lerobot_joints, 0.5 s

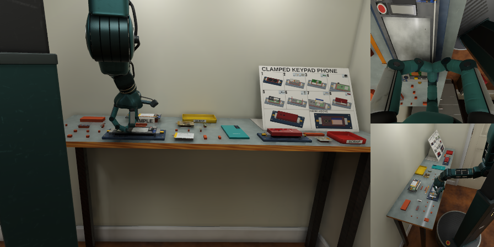R joints -63 -16 99 -23 -53 -128, 211 222 26, -11 9 -99, -92 -38 7, 0, tips 0 -7 137, 6 4 137, -5 3 137. Torso joints 790. Base. Camera -163 -530 296, 64 72 -28, 75 -66 3
{"j1.pos": -62.6, "j2.pos": -15.6, "j3.pos": 98.6, "j4.pos": -22.8, "j5.pos": -52.8, "j6.pos": -128.1, "grip.pos": 0, "thumb_x.pos": 0.0, "thumb_y.pos": -6.5, "thumb_z.pos": 137.1, "index_x.pos": 6.2, "index_y.pos": 3.6, "index_z.pos": 136.7, "middle_x.pos": -5.3, "middle_y.pos": 3.1, "middle_z.pos": 137.0, "t1.pos": 790.4, "forward.pos": 0.0, "left.pos": 0.0, "turn_left.pos": 0.0}

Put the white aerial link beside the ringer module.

{"j1.pos": -59.8, "j2.pos": -15.6, "j3.pos": 98.4, "j4.pos": -18.5, "j5.pos": -51.3, "j6.pos": -131.5, "grip.pos": 0, "thumb_x.pos": 0.0, "thumb_y.pos": 2.0, "thumb_z.pos": 130.6, "index_x.pos": -2.8, "index_y.pos": -2.4, "index_z.pos": 128.8, "middle_x.pos": 3.6, "middle_y.pos": -1.9, "middle_z.pos": 129.0, "t1.pos": 790.4, "forward.pos": 0.0, "left.pos": 0.0, "turn_left.pos": 0.0}
